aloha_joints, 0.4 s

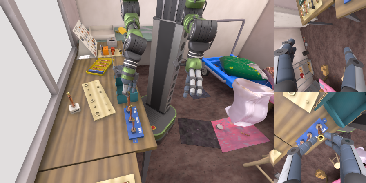R joints -46 15 70 -23 -56 -143, 465 129 168, -5 -6 -100, -96 -28 7, 19, tips 0 -18 146, 12 18 147, -12 20 147. L joints 29 -23 122 0 -94 1, 380 389 258, 62 35 -70, -61 -35 -71, 126, tips 0 75 145, 12 -74 147, -12 -74 147. Torso joints 829. Base. Camera 817 478 601, -58 -49 -65, -65 76 1
[0.507, -0.398, 2.123, -0.001, -1.633, 0.012, 1.00, 0.000, 0.075, 0.145, 0.012, -0.074, 0.147, -0.012, -0.074, 0.147, -0.808, 0.268, 1.226, -0.399, -0.982, -2.499, 0.15, 0.000, -0.018, 0.146, 0.012, 0.018, 0.147, -0.012, 0.020, 0.147, 0.829, 0.000, 0.000, 0.000]

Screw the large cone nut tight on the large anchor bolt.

[0.507, -0.398, 2.123, -0.001, -1.633, 0.012, 1.00, 0.000, 0.075, 0.145, 0.012, -0.074, 0.147, -0.012, -0.074, 0.147, -0.808, 0.269, 1.226, -0.400, -0.982, -2.498, 0.09, 0.000, -0.013, 0.145, 0.012, 0.010, 0.145, -0.012, 0.020, 0.147, 0.829, 0.000, 0.000, 0.000]
